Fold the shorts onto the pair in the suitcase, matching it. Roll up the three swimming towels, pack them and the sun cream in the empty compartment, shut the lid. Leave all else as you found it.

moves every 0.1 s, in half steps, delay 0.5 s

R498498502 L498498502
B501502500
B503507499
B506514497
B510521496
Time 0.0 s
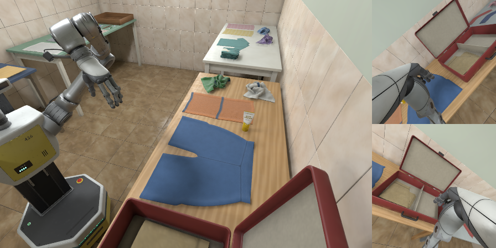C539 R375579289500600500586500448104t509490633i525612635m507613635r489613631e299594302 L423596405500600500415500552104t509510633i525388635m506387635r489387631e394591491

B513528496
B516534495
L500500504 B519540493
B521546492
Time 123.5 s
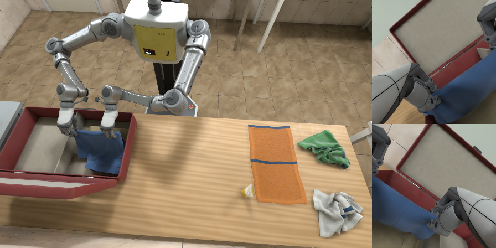C563 R348733355498594466493466406003t516535634i525554636m508555637r489551632e313696477 L398733352498594466507534594002t516465634i525448635m507447636r489448632e489688378

R503500508t506544477 L503502508t506455477
R502504514t506544477 L504504515t506455477
R503508523t506544477 L503508523t506455477
R504512529t506544477 L504512529t506455477
R506516533502500500500t506544477 L504516533t506455477e493514507
R506520535t506544477 L506520533502500500500t506455477e491512507
R504522533t506544477 L506524535t506455477e493518509
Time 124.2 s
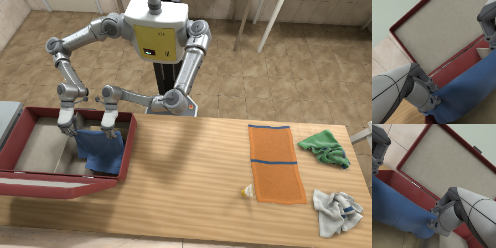C563 R348734356498594466493466406003t516535634i525554636m508555637r489551632e313696478 L398734353498594466507534594002t516465634i525448635m507446636r489448632e489688378

R504524531502500500500t506544477 L504524535502500500500t506455477e492522511
R506526531t506544477 L504524531504500501500t506455477e493518509
R506526531504498499500t506544477 L504526529504500499500t506455477
R504528531506498499500t506544477 L504528529504500499500t506455477
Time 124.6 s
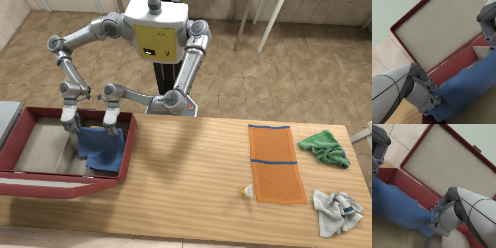C563 R349737362498594467493466406003t516535634i525554636m508555637r489551632e313697483 L399737359498594466507534594002t516465634i525448635m507446636r489448632e488691379

R502530529506500501500t506544477 L504530529504500501500t506455477
R503532525504500501500t506544477e504508513 L505532527506500501500t506455477
R503534521504500499500t506544477e505508509 L505532521506500499500t506455477
R504534519508500499500t506544477 L504536517506500499500t506455477
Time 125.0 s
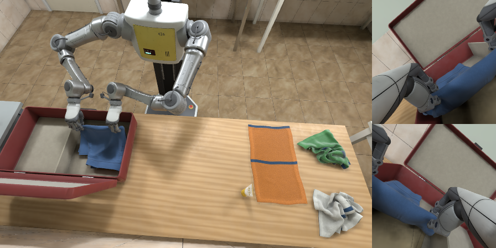C563 R350744369498595468493468406003t516535634i525554636m508555637r489551632e314699489 L399743366498595468507532595002t516465634i525448635m507447636r489448632e487695381

R504532515508500499500t506544477 L502534514508500499500t506455477
R505528511508500501500t506545477 L503528510508500501500t506455477
R503524508506500501500t506545477 L503522508506500501500t506455477e499508504
R501516504504500499500t506545477 L503516506504500501500t506455477e498502502
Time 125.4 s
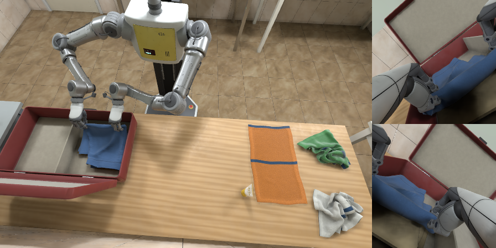C563 R350751375498596472493472404003t516535634i525554636m508555637r489551632e315700493 L400750372498596472507528596002t516465634i525448635m507447636r489448632e487700383

R501510504t506545477 L503510504504500501500t506455477
R504504503502500500500t506545477 Lt506455477
R504500503t506545477 L502500502t506455477
Rt506545477 Lt506455477
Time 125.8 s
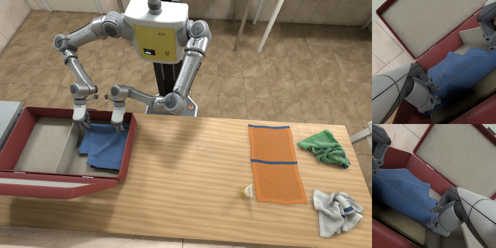C563 R350758378499597477493477403003t516535634i525554636m508555637r489551632e316702493 L400758374498597477507523597002t516465634i525448635m507447636r489448632e487704385

Rt506545477 Lt506455477
Rt506545477 Lt506455477
Rt506545477 Lt506455477
R503500506502498500500t506545477 L503502506502500500500t506455477
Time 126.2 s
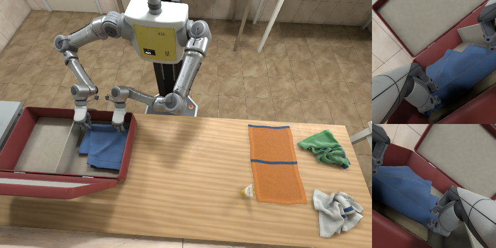C563 R350761378499598479493479402003t516535634i525554636m508555637r489551632e316703493 L400760375498598479507521598002t516465634i525448635m507447636r489448632e488705386

R502504512506498501500t506545477 L505506511506500499500t506455477
R502508514510500499500t506545477 L504510515510500499500t506455477
R504512517512500500500t506545477 L502512518512500500500t506455477
R504514517514500500500t506545477 L502512516514500500500t506455477
R502512512516500498500t506545477 L502512512516500500500t506455477
R501508508514500498500t506545477 L503510508514500500500t506455477
R501508506510500499500t506545477 L503508504510500499500t506455477
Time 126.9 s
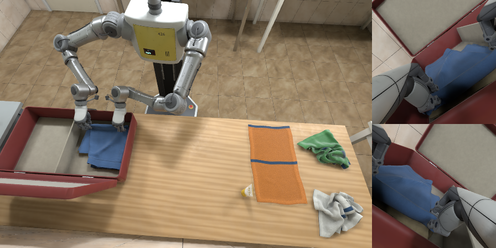C563 R350762379499598481493481402003t516535634i525554636m508555637r489551632e315702493 L400761376499598481507519598002t516465634i525448635m507447636r489448632e488706386

R501504504506500501500t506545477 Lt506455477
Rt506545477 Lt506455477
Rt506545477 Lt506455477
Rt506545477 Lt506455477
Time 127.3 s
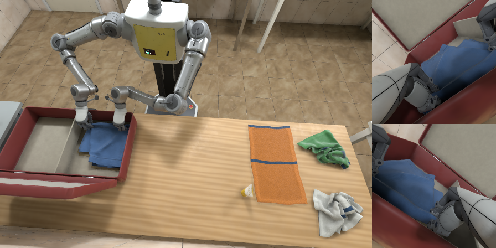C563 R350764382500599490493490401003t516535634i525554636m508554637r489551632e314699490 L400764379499600490507510599002t516466634i525448635m507447636r489448632e489708387

Rt506545478 Lt506455478
Rt505541482i494479489m498488493r500502500 Lt505460482i494519490m499511493r500498500
R502502502502500500500t502522493i498496497m499501497r500509500 Lt502478493i499499499m500499497r500491500
R502502502504500501500t500502499i500513500m499512499r500521502 L504502501502500498500t500498499i500485501m499486500r500484500
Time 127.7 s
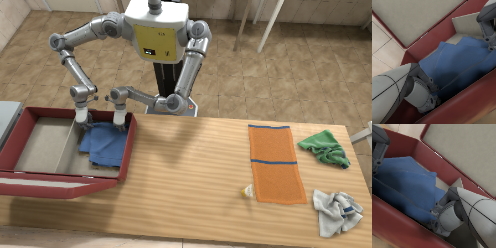C563 R350765383500600496493496400003t516534634i525553636m508554636r489551632e313697488 L400765380499600496507504600002t516466634i525449635m507447636r489448632e489708387

Rt499495500i500517501m499514500r500515500 L502502500504500499500t499505500i501482501m499486500r500487500
R502498500504500501500t499492500i499516499m498515500r500509499 L502500498504500501500t499508500i499482499m499484500r500490500
R502496498506500499500t499492500i499513499m499509500r500504499 L502498498506500501500t499509501i499486499m499488500r500493500
R502496498506500499500t500497500i499510499m499503500 L504498499506500499500t499504500i499490499m499490500
R502496500504500501500r500502500 L504498499t500500501r500498500
R502498502504500501500t500504500i500505500m501500500r500499500 L502496500502500500500t501494499i500495500
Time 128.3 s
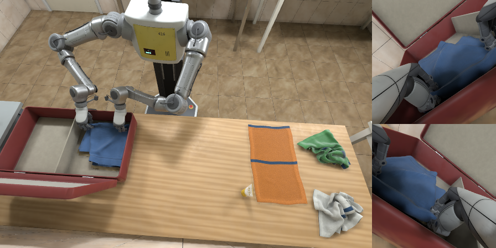C563 R351766384500600498493498400009t516536634i525561635m507562635r489566633e313697488 L400765380500600498508502600008t516463634i525440636m507438635r489436631e489708387

R502498500t501510498i501498500m500499499r500498500 L502496500504500501500t502485497i500504500m501503500r500501500
Rt502517496i500492500m500497499 Lt503475492i500512498m501508498
Rt502521493i500488498m500495498 Lt503468487i499519496m500511497
Rt501515495 Lt502478490i499514497
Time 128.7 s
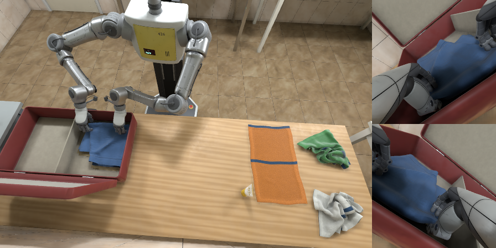C563 R350766383501600502492502400029t515528634i524575634m506573635r489572632e313695486 L400765380500600502508498600032t515472634i524424634m506425635r489428631e490708387

Rt499505498i500496499r500498500 Lt500490496i499507498m500505499r500502500
Rt498498501i500500501m500499500 Lt499497499i500504499m500502500
Rt498496502i500501501m500500501 Lt498501501i500502500m500502501r500502500
Rt498495502i500502501r500499500 Lt498503502i500500501m500501501r500502500
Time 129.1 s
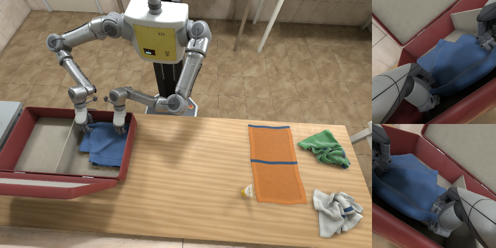C563 R350766383501600503493503400014t517540632i524572634m506570634r489570632e313695485 L400765380500600504508496600009t518454630i524430633m507429634r489429631e490708387

Rt499496502r500498500 L500500500t498505502i500499501
Rt499497501 Lt499504502r500502500
Rt499497501 Lt499504501i500498500r500502500
Rr500499500 Lt499503501
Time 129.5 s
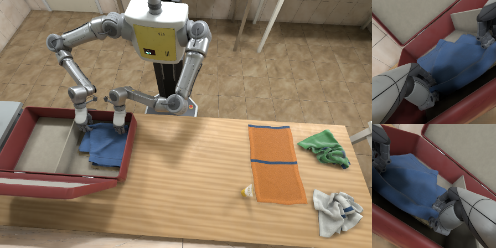C563 R350766383501600503493503400008t518544631i524569634m507569634r489568632e313695485 L400765380500600504508496600005t518452630i524431633m506430634r489430631e490708387

Ri500502501 Li500498501
Rt500499501 Lt499502501m500499501
R502492500t500499500 L502492500
R502484500502500500500 L502482500
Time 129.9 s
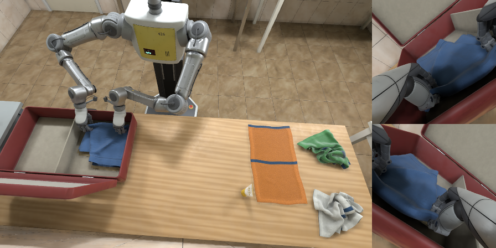C563 R350766383501600503493503400014t517539633i524570635m507569635r489567632e313695485 L400765380500600504508496600011t517458633i524431634m506431634r489433631e490708387

R502474500r500499500 L502470500r500501500e495482491
R502464502 L502458502502500500500m500501500e495476489
R502454502 L504444503e496470485
R502444502502500500500 L504432501e493446475
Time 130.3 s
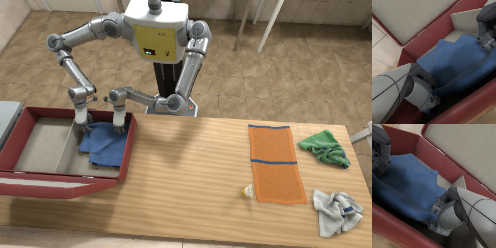C563 R351765383501600503493503400017t516536634i524571635m507569635r489566632e313695485 L400765380500600504508496600016t517462634i524429635m506431635r489434631e490708387

R500440500500500500500t499494501i501499500m500503501r500507500 L508430497498500500500t499506500i501502500m500499500r500495500e494422467
R500438498i501500500 L515428494496500499500t499508500i501500500m500497500r500493500e501406464
R499440496498500500500 L521430493496500499500i500499500e504400466
R497440494496500501500 L526432489496500499500e508398471
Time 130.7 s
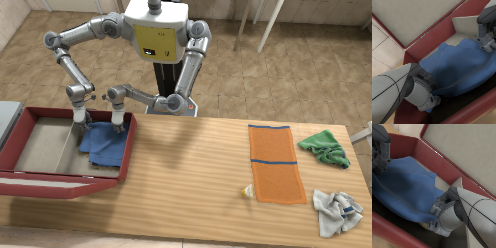C563 R350759383501600504492504400018t516536634i524572636m507569635r489565632e311691484 L400758380500600504508496600017t516463634i524429635m506431635r489434631e490705385

R497440494496500501500 L528436488e513396476
R497440492496500499500 L530438488498498500500e516408482
R495442491 L534442486e524436487
R493442491498500500500 L538446487
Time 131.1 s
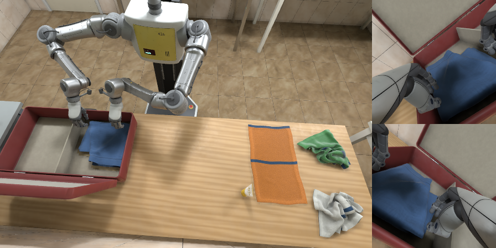C563 R350747383501600503493504400024t515531634i525571636m507571635r489571632e309681483 L402742378500600502508498600023t515468634i525430635m506429635r489429631e490690378

R491442489 L544450486
R489444489 L548450484
R488444486 L555454483
R486444484 L559456481
